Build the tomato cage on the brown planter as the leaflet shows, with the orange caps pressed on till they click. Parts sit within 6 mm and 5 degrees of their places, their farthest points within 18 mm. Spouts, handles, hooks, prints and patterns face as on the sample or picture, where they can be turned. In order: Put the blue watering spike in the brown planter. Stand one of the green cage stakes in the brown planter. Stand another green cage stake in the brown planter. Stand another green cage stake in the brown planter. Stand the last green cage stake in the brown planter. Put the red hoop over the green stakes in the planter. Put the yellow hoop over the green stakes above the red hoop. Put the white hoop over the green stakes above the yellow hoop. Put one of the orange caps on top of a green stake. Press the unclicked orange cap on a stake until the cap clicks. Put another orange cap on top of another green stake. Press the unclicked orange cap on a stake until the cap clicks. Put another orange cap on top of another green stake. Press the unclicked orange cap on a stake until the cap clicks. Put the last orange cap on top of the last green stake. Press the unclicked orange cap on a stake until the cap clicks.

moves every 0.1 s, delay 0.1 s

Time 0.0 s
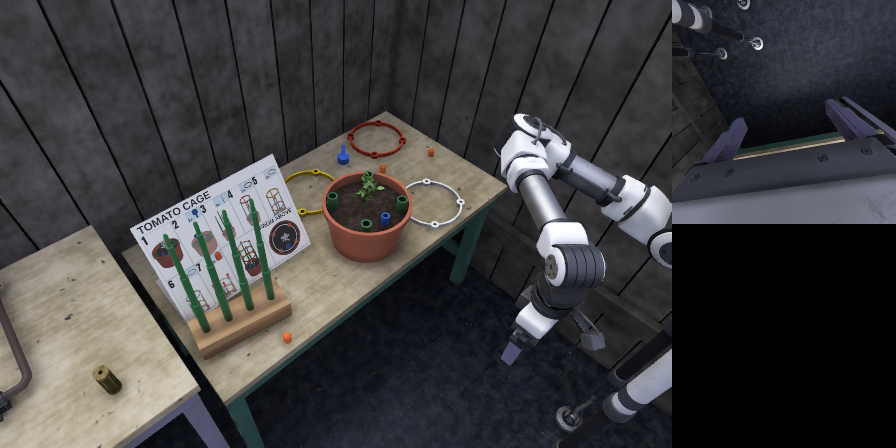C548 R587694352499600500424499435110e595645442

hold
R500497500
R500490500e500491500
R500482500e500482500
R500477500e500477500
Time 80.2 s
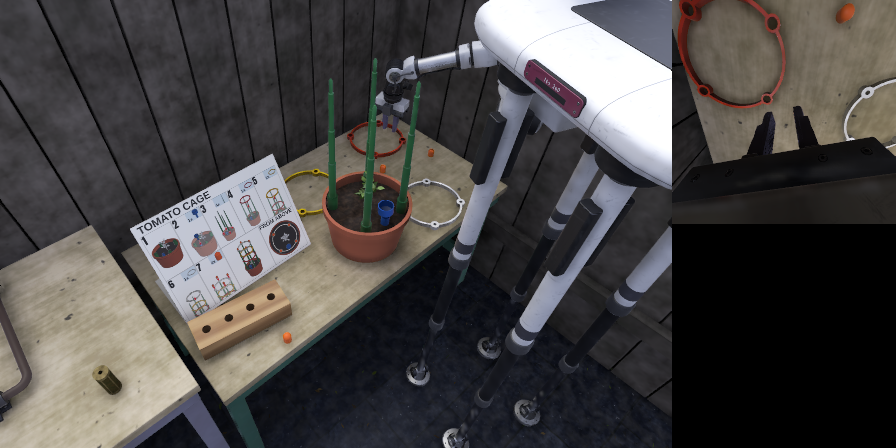C548 R548755598501600502583500444027e630663573

R514546519499523501500
R511535513499517501500
R508523509500511500500
R504510505501506500500
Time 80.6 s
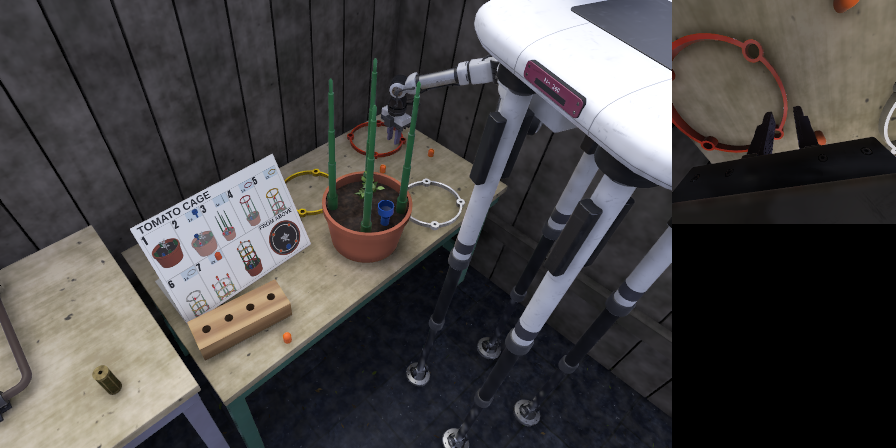C548 R554773605500600500563500422027e629676571

hold
R500499500500500500500
hold
hold
R500500500
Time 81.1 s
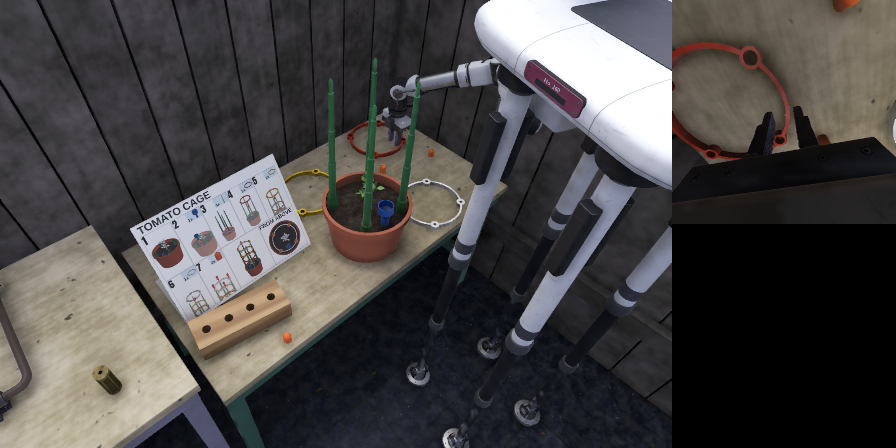C548 R554774605500600500560500420027e629677571

R500501500
R501506500500499500500
R503513500501499500500
R503519501501499499500
R503521501501499499473
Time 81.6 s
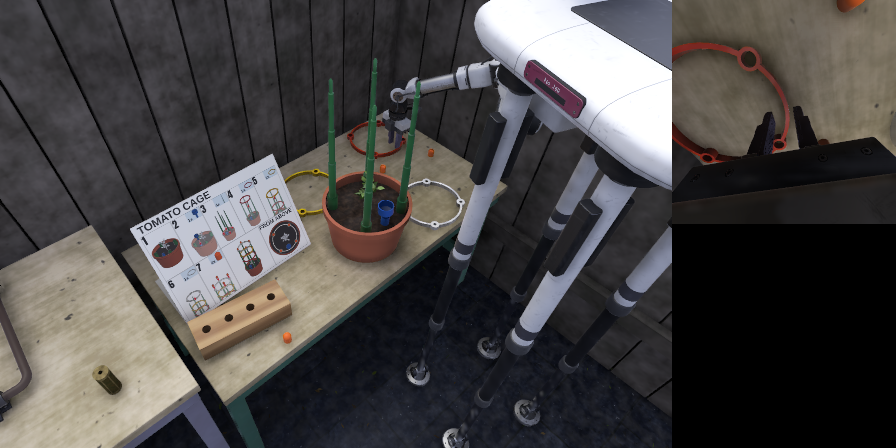C548 R555778605500600501561501421027e628679571

R501519500
R501513500
R500507499
hold
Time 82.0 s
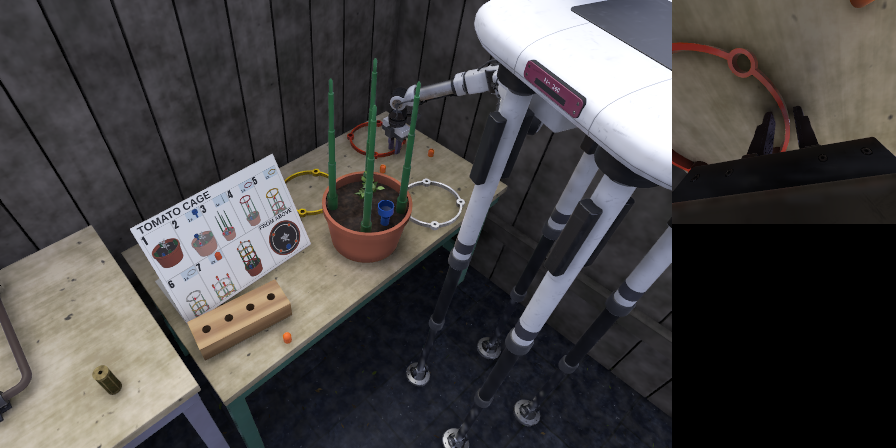C548 R556785605501600501562500421023e626683570

hold
hold
hold
hold
R500490500
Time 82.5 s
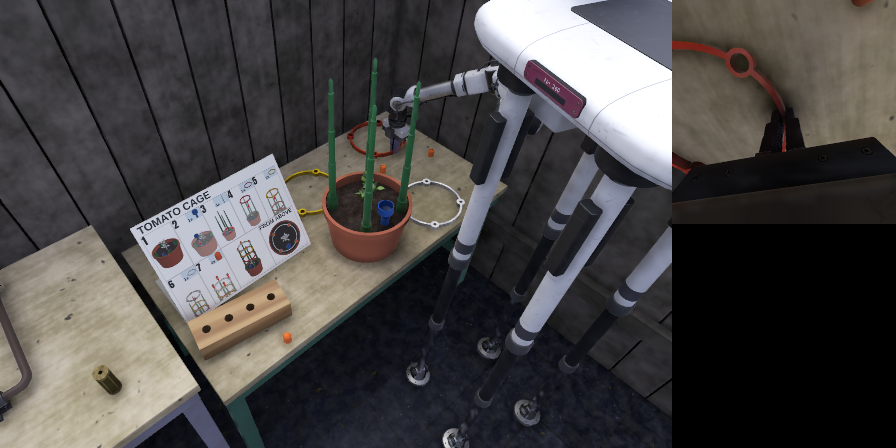C548 R556785605501600501562501421007e626683570

R500478500500499500500
R498462498500497500500
R496451494500495500500
R492443490500491500500
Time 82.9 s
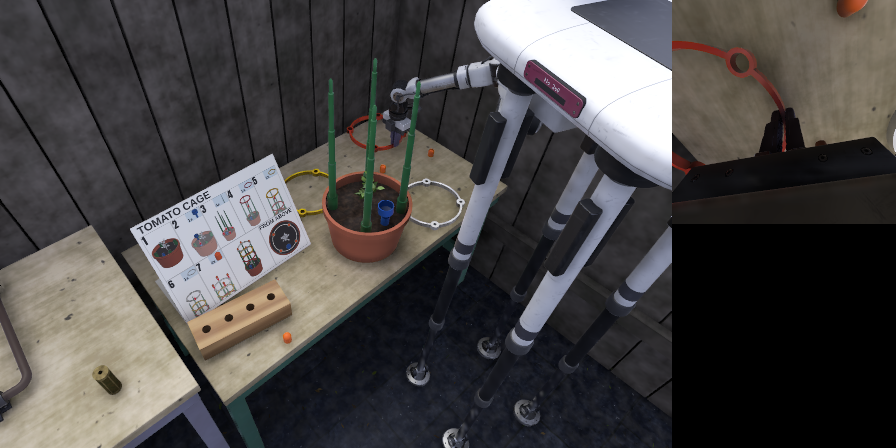C548 R555774605501600502564501423007e629678571

R489440487499487500500
R488439485499486500500
R488439485500486500500
R488440484500486500500
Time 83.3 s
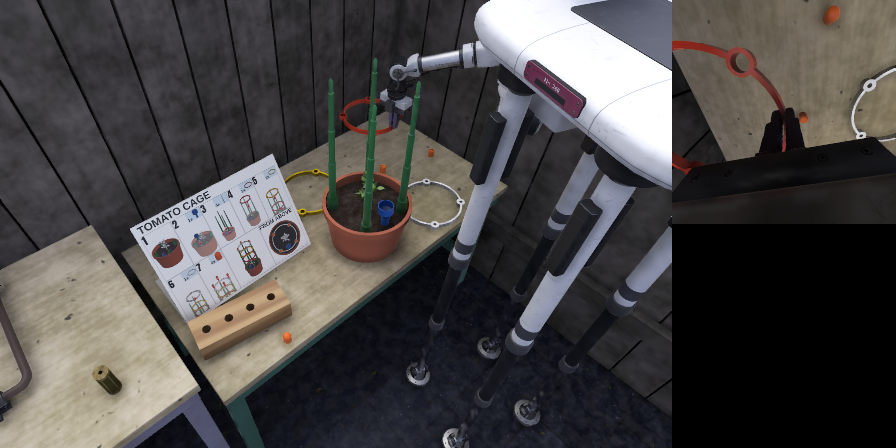C548 R550748599501600501576500435007e632663572

R487440484499486500500
R487440485499486500500
R488439485499485500500
R488439484500485500500
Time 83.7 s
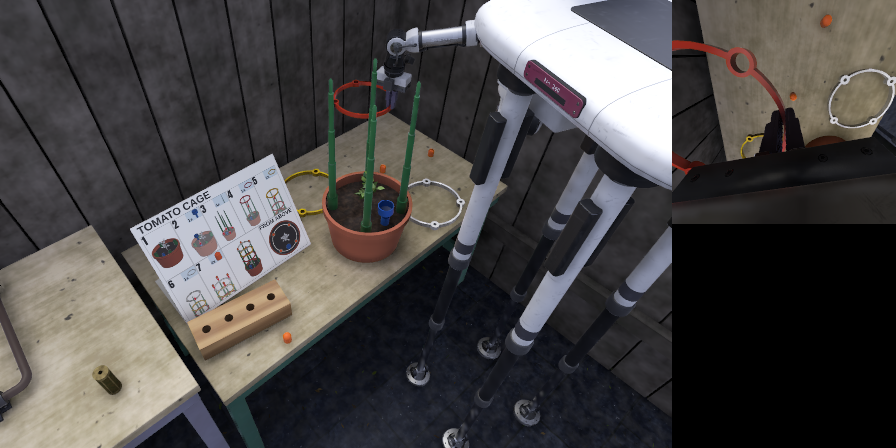C548 R545723593501600501588500452007e632649573

R488440484500486500500e493475498
R488440485499486500500
R488440485499486500500
R488440485500486500500
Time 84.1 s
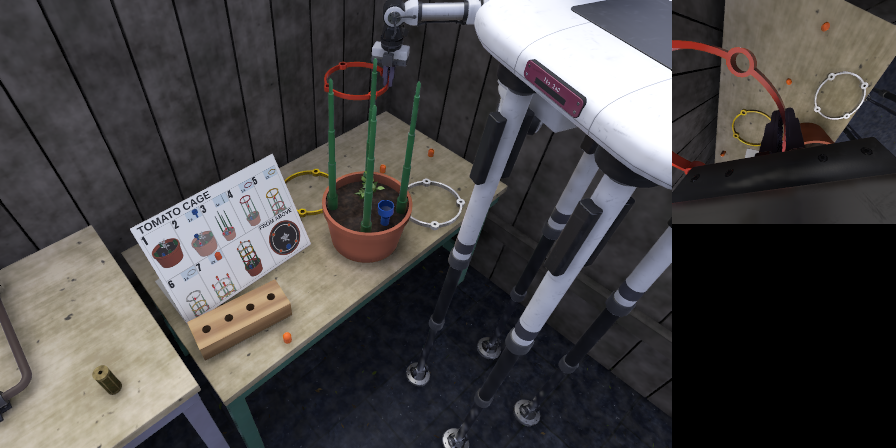C548 R540697586500600501596500472006e629637571

R487440485500486500500
R487440485500486501500
R488440484499486501500
R489440482499485500500
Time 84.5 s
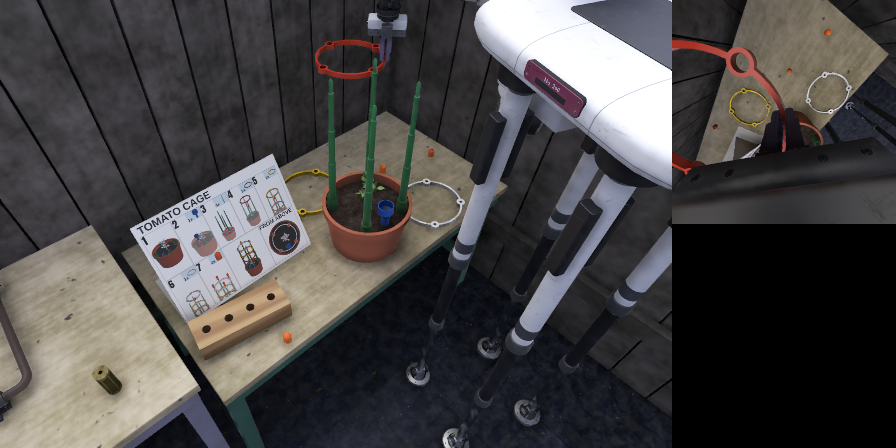C548 R534671580500600501600500492006e624626569

R490441479500485500500
R492445473500484500500
R495449466500483500500e486481492
R499456458500482500500
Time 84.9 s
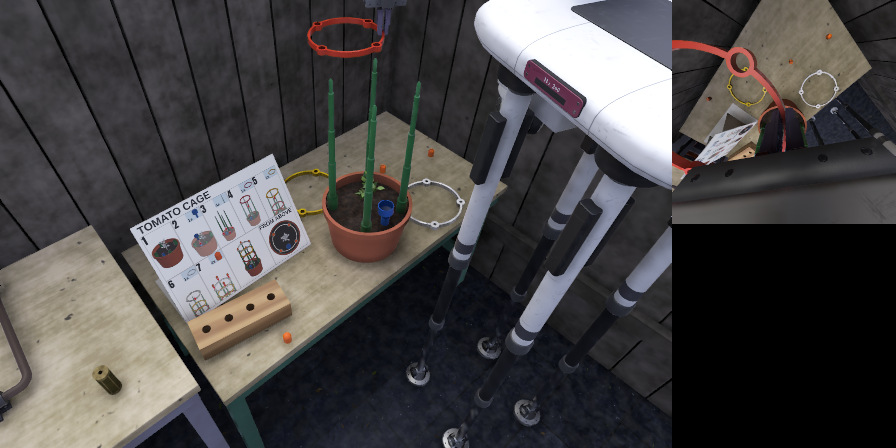C548 R530647570500600500599500515006e618615565

R502465450500481500500
R507476444500482500500
R510485441500483500500
R513494440500484500500
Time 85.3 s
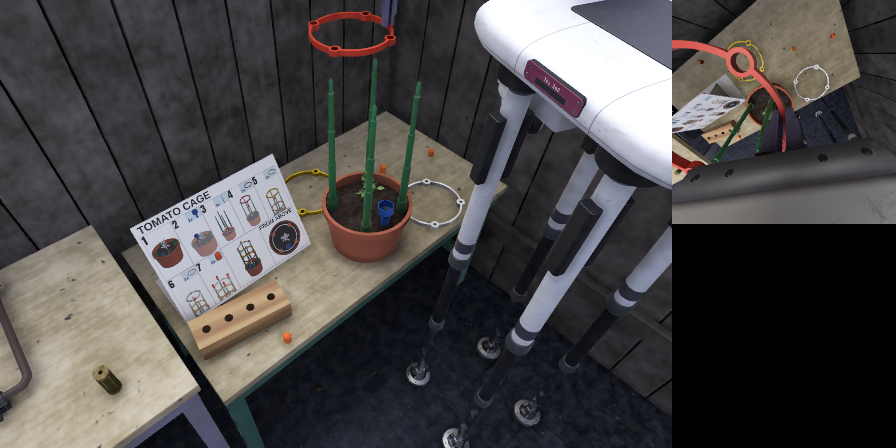C548 R532633548500600501591500541006e615608562

R515501440500485500500e499497498
R515504444499487500500e497499499
R513505451499489500500e495498499
R510504463499492500500
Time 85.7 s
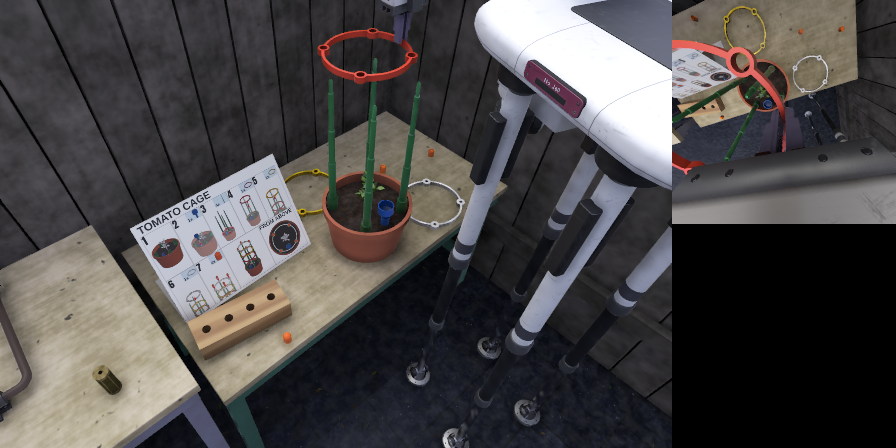C548 R538633523499600501580500559006e615606560

R506504476499495500500
R503502488
hold
hold
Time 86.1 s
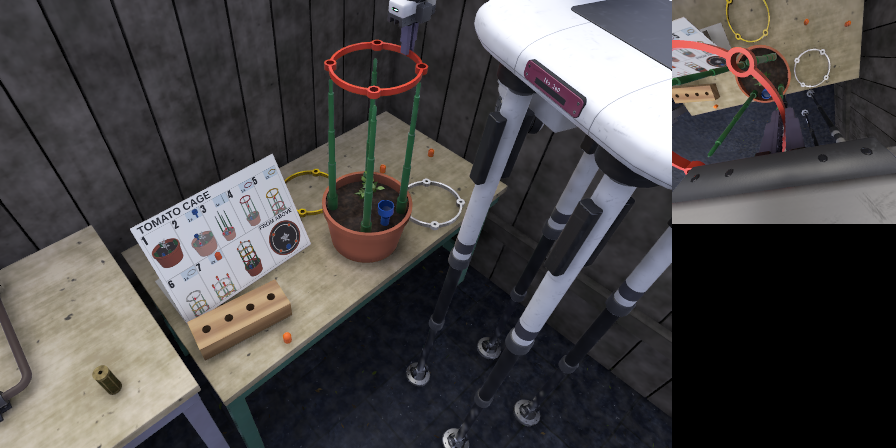C548 R540634514499600501576500565006e613604560

R499500500500500501500
hold
hold
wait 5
R499508499500499500500
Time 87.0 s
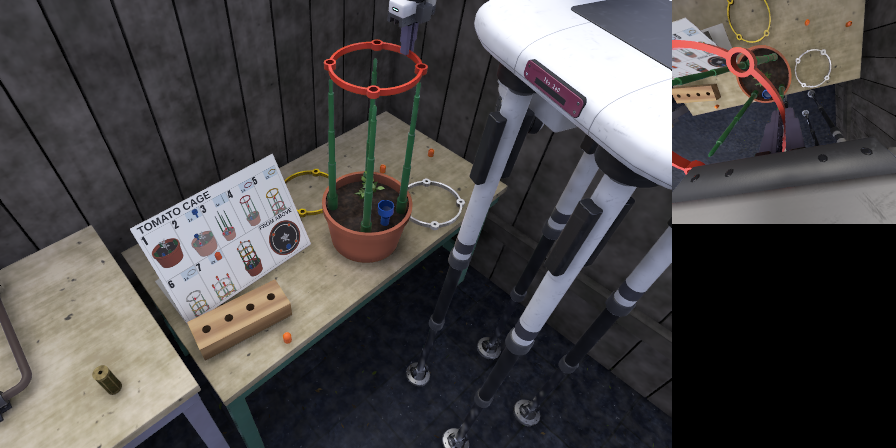C548 R540634514499600501576501565006e613604560

R499516499500498500500
R499517500500498500500
R500514501
R500513500
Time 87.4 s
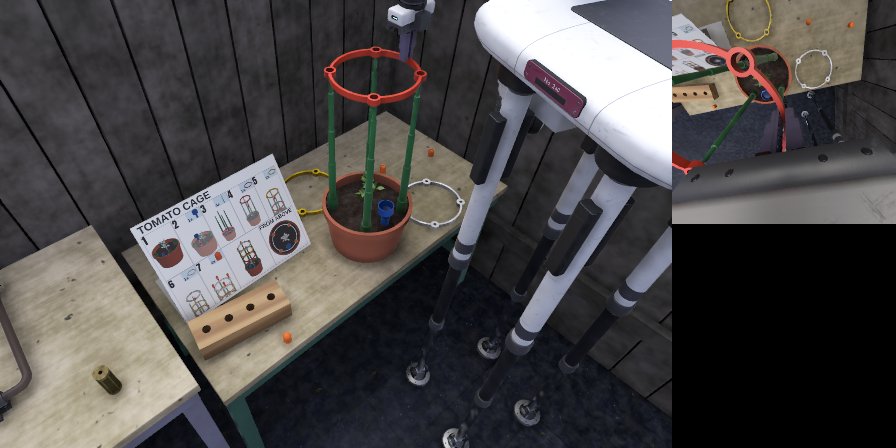C548 R540639514499600501575500566006e613606561

R500513500
R500516500
R500520500
R500527500e499512507
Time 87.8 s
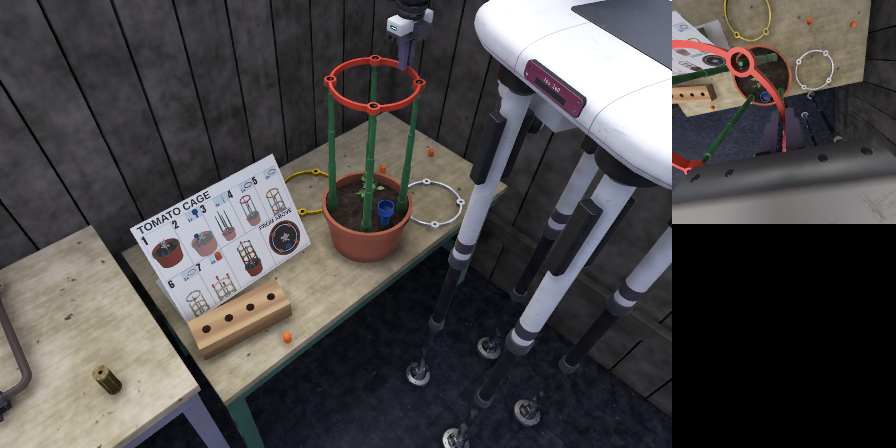C548 R540645514499600501575500566006e614608562

R500533501e493523512
R499538501e490531516
R499541500e492528513
R500542499e496522509
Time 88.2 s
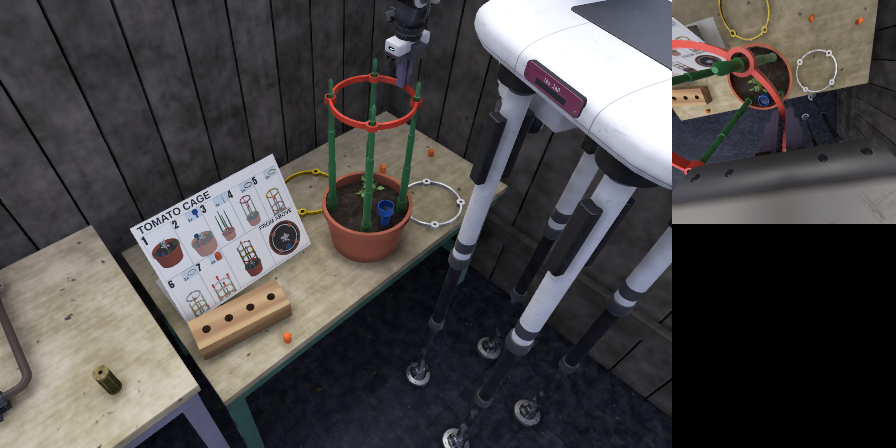C548 R540658514499600501575500566006e612617567

R500542499
R499542500
R499542500
R500542500
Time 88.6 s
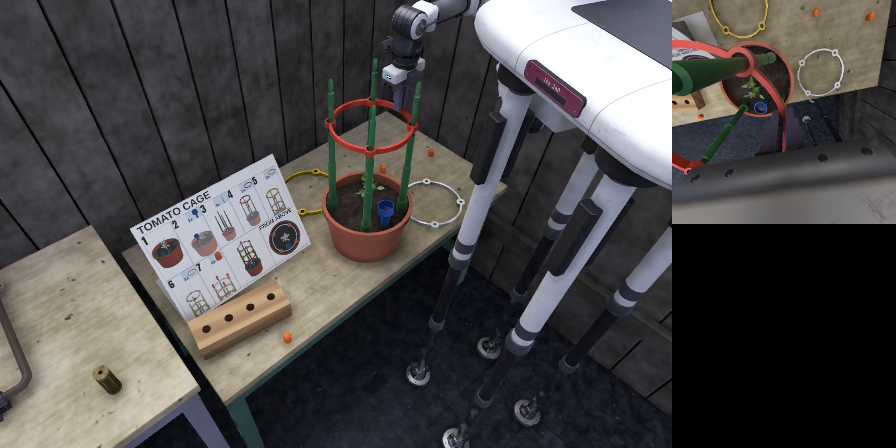C548 R539677514499600501575500567006e610625570

R500542500500501500500
R499540500e494518505
R499538500
R499530500
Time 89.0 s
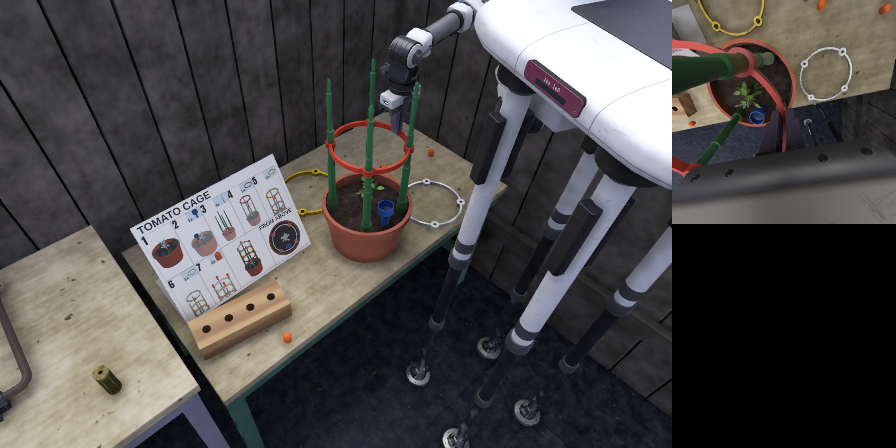C548 R540694514499600501575500566007e609632572

R499522500
R499516500
R498513500
R498507500
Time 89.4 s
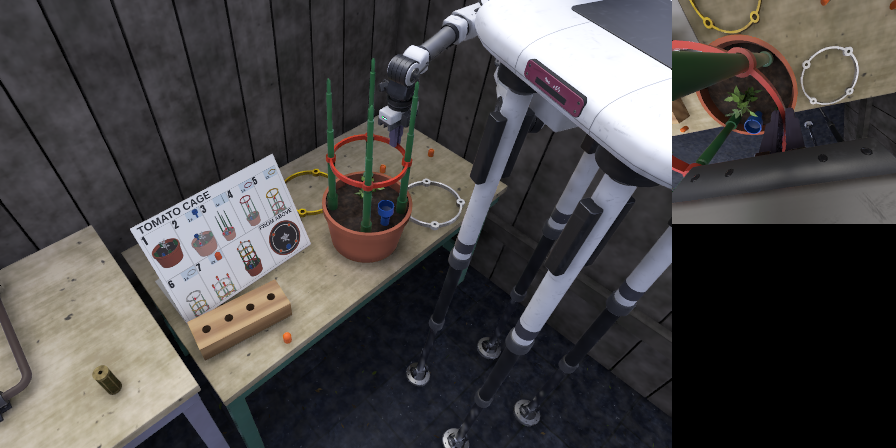C548 R540705514499600501575500566007e607636573

R498504500
hold
hold
R498502500500500500520
R498500500
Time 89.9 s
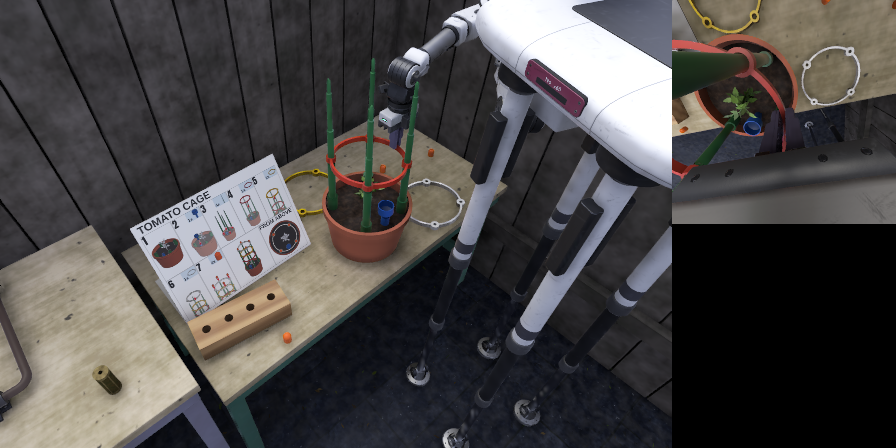C548 R540706514499600501575500566007e607637574

hold
hold
hold
hold
hold
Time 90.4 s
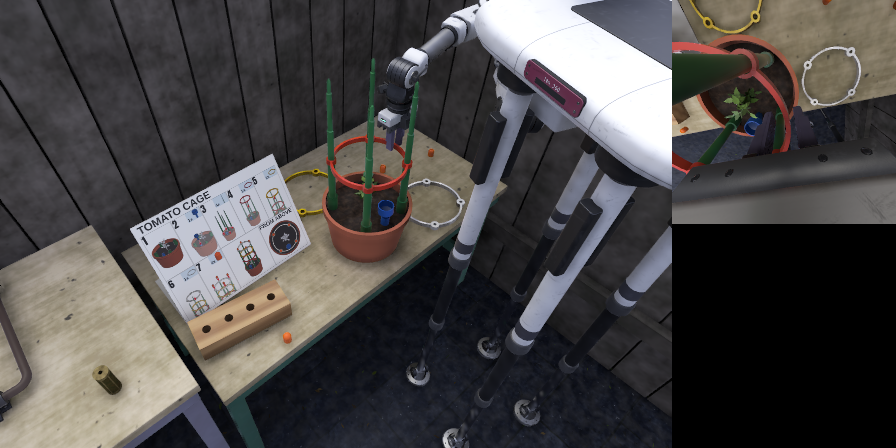C548 R539706514499600501575500566027e607637574

hold
R500490500
R501481501
R505478505
R512482510
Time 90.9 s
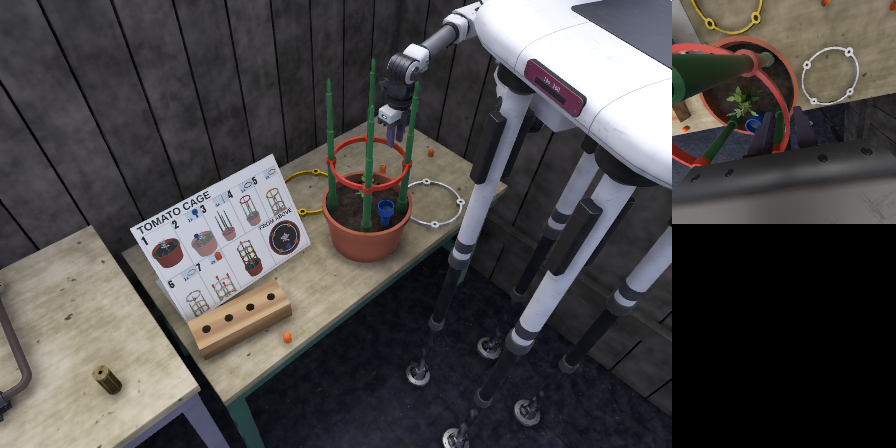C548 R539702514499600501575500566027e608635573

R520491520
R523500528
R513512532500501500500
R498522533500502500500e518518501
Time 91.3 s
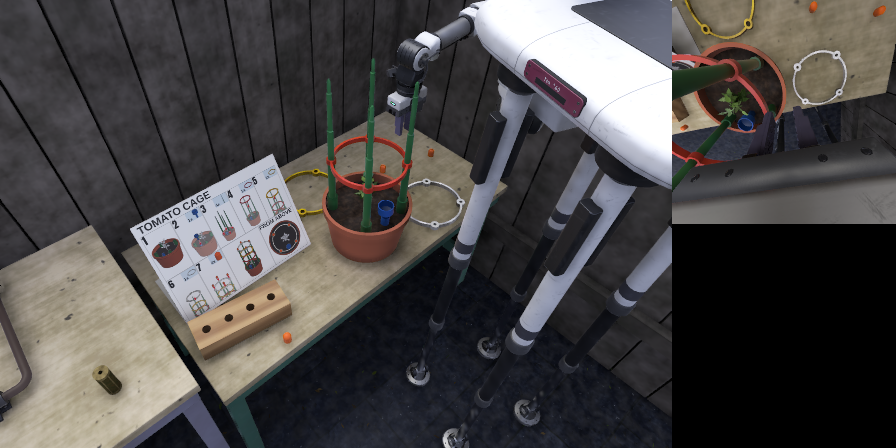C548 R547698522499600501575501566027e622635572

R484532535e501522504
R476538537500502500500
R472542536500503500500
R469544533500503500500
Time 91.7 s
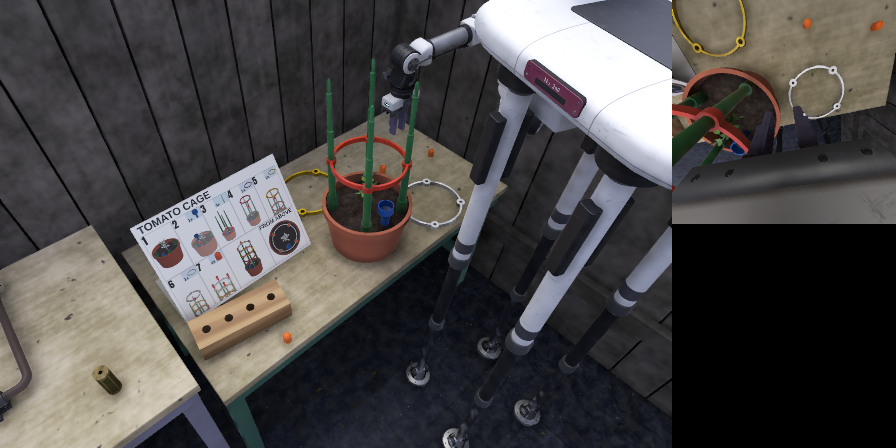C548 R542710537499600500576501564027e625643573

R466545528500503500500
R464546524
R463547520501502500500
R462548517501503500500
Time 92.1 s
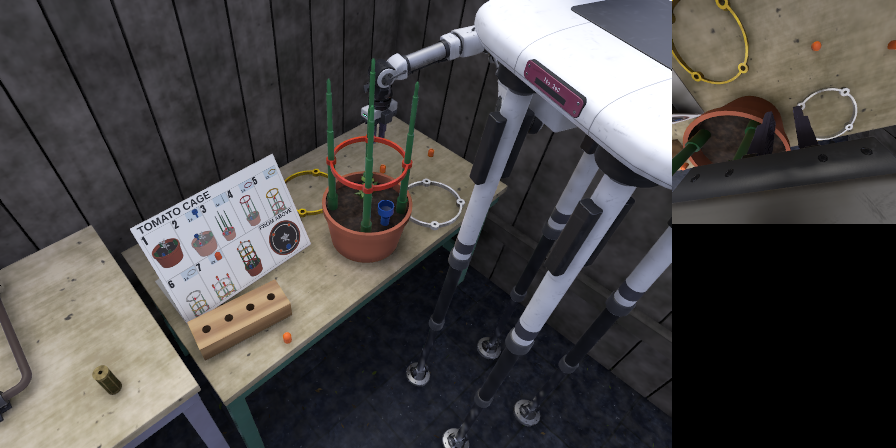C548 R529729549500600500579500562027e614654575

R461548515500503501500
R461549514500503501500
R461549514500503501500
R461548514500502501500
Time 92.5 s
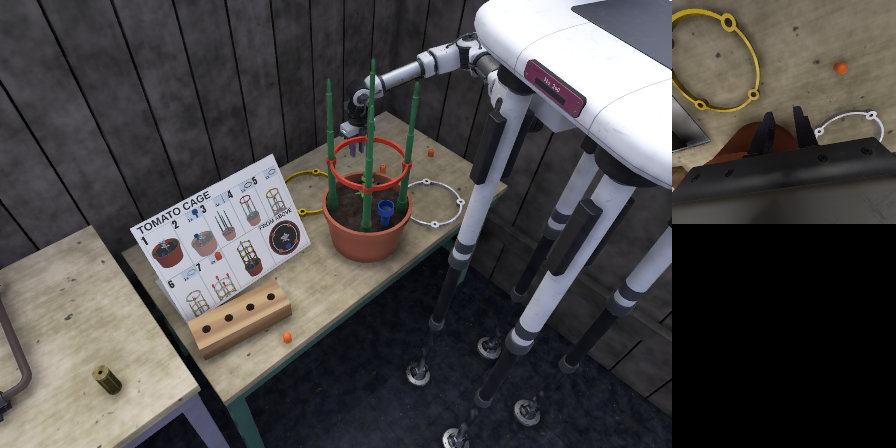C548 R513750556500600500581500558027e598666574

R464544513500502501500
R469538511500502500500
R476528508
R483519505501501501500
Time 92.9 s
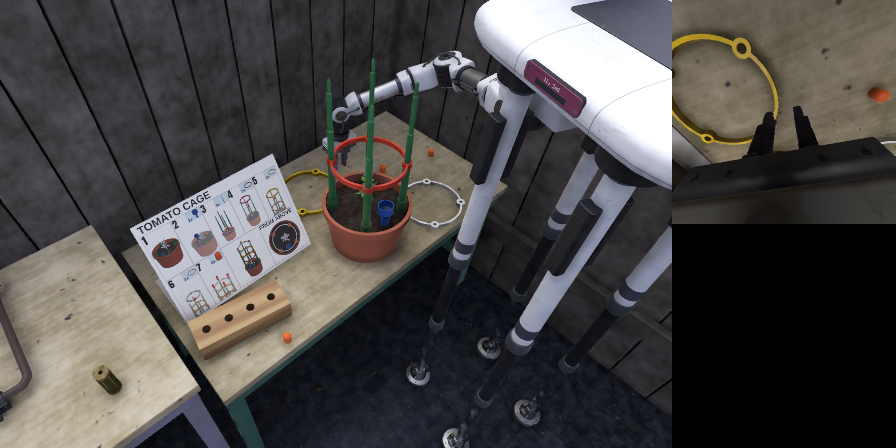C548 R499768562501600500583500556027e583677569

R491509502
R497502500500501501500
hold
hold
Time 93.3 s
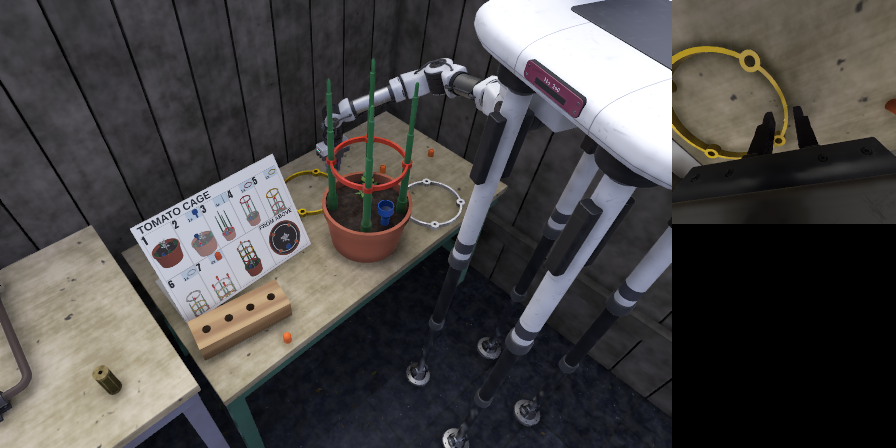C548 R495773563500600500583500555027e579680566

hold
hold
R499507500501499500500
R499515501
R499522500501499500500
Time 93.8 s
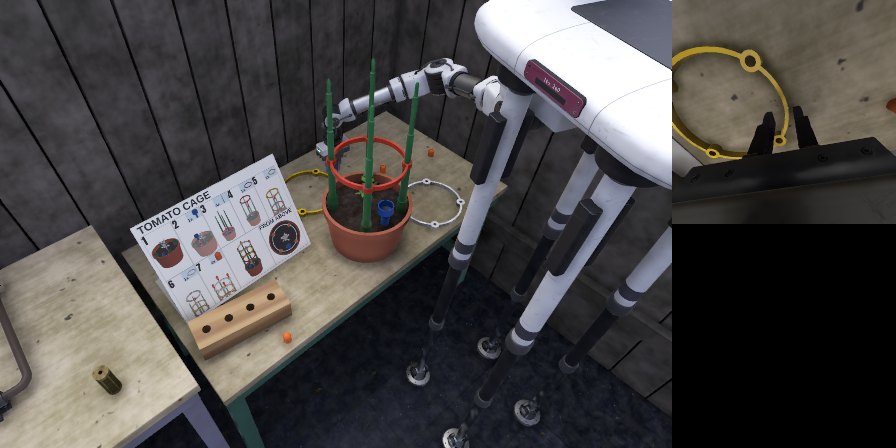C548 R495774563500600500583500556027e578681566

R499523500501499501473
R500520499
R500514500
R500507501
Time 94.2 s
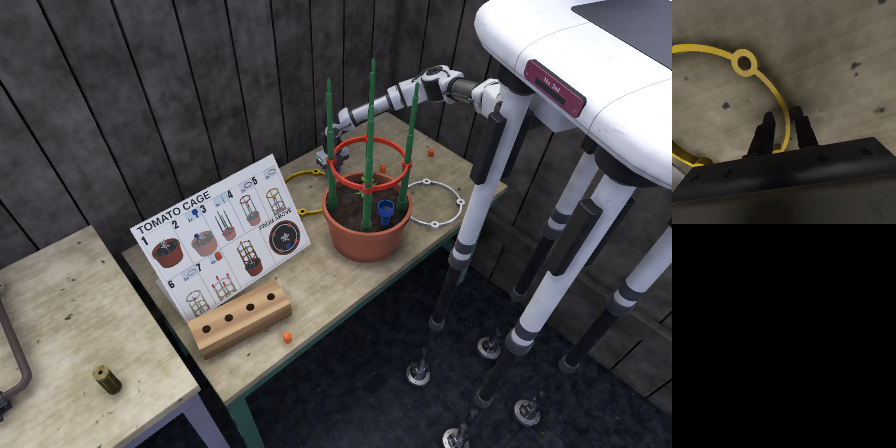C548 R495783563499600501582500557027e577685564

hold
R500500500
hold
hold
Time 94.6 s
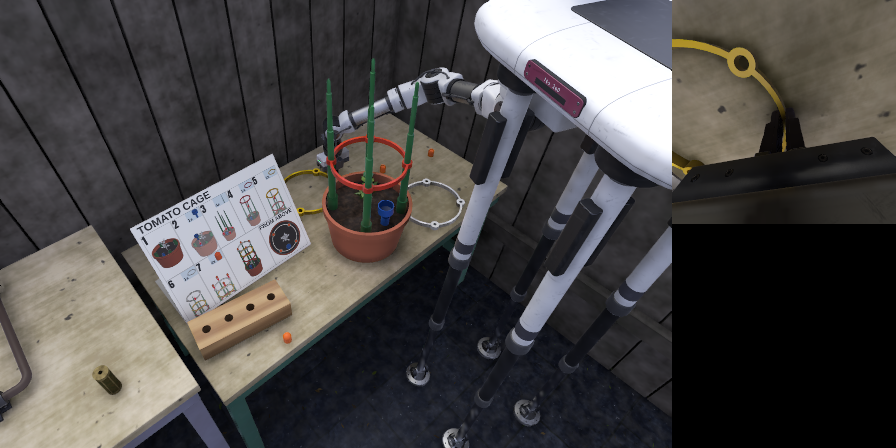C548 R495785563499600502582500557007e576686563

hold
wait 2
R500490500
R500478500
R500462500
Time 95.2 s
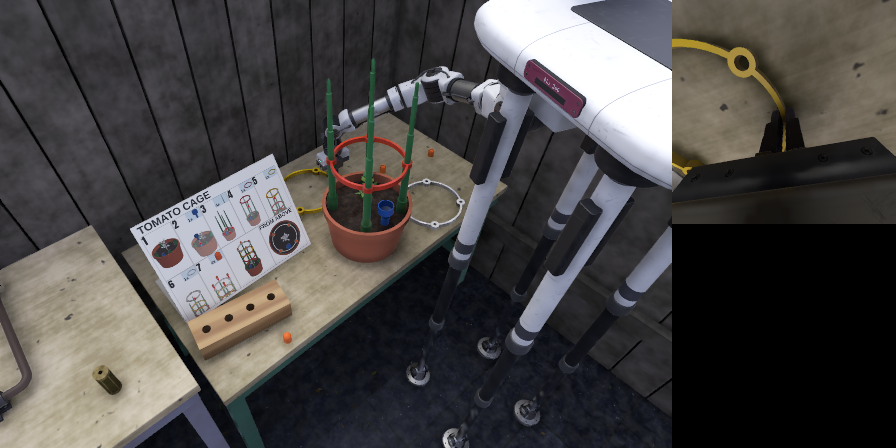C548 R494782563499600502582500557006e577686564

R500450500e509477511
R499442500
R499438500500499499500
R498436499
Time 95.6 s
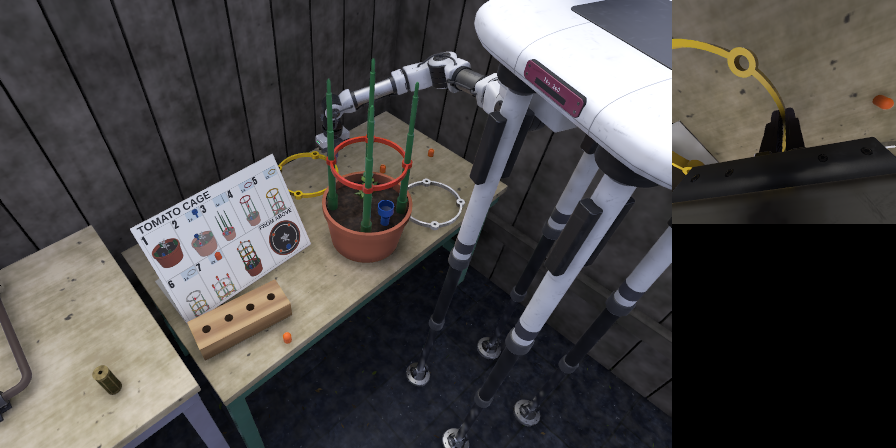C548 R494761563499600502582500557006e580676568

R498436499499499500500
R498437500499499500500
R499437500499498500500
R499437499
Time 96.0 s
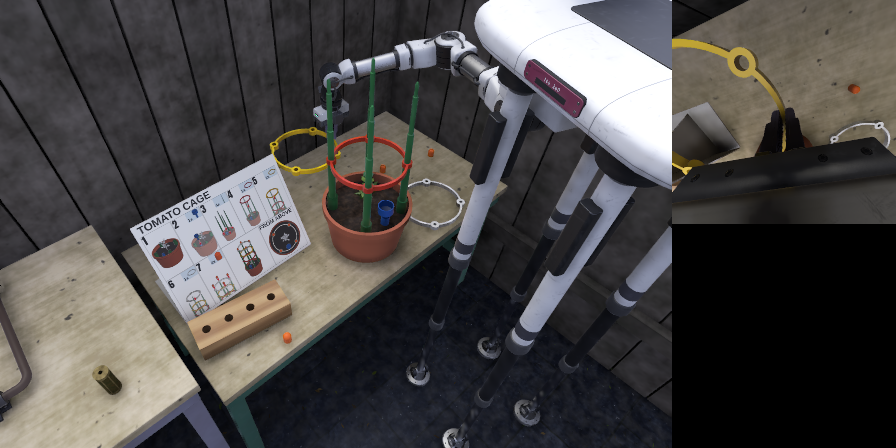C548 R493734563499600501582500558006e582661571

R498437499500499499500
R498436499500499499500
R498436500
R499437500499499500500
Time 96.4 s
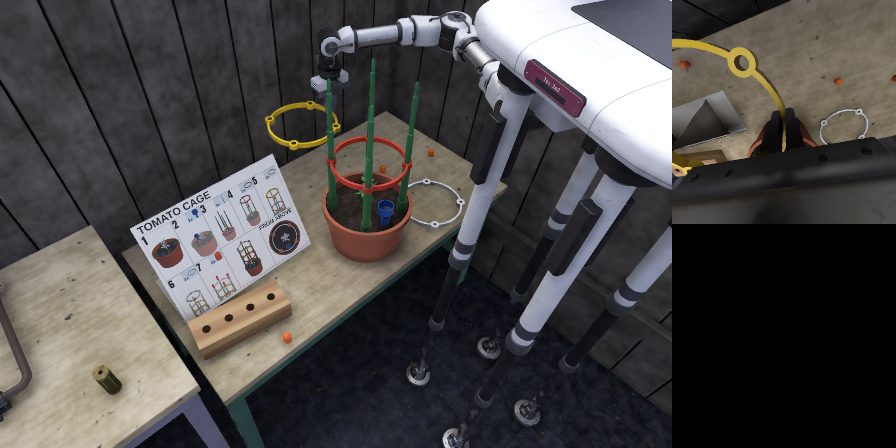C548 R492707563500600501581500559006e583647571

R498437499
R498437499500499500500
R498437499500499500500e494473491
R499437498500499500500
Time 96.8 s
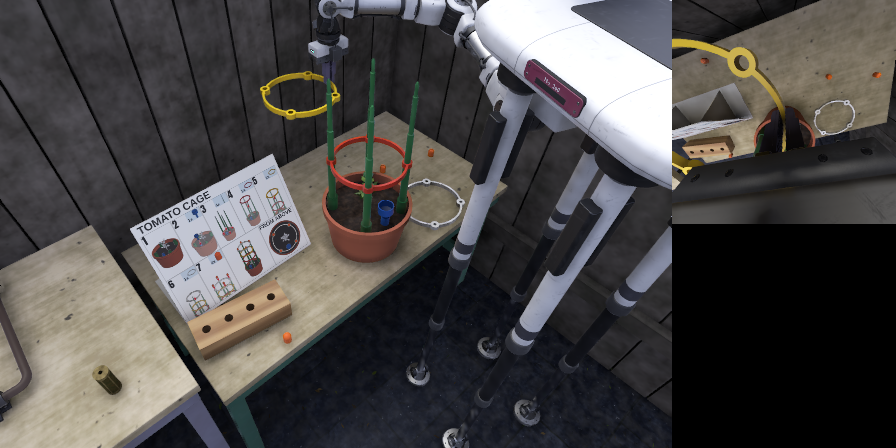C548 R492680563500600501580500560006e582634568

R501438496499498500500
R507439492
R513441486500499500500
R521447478501499500500
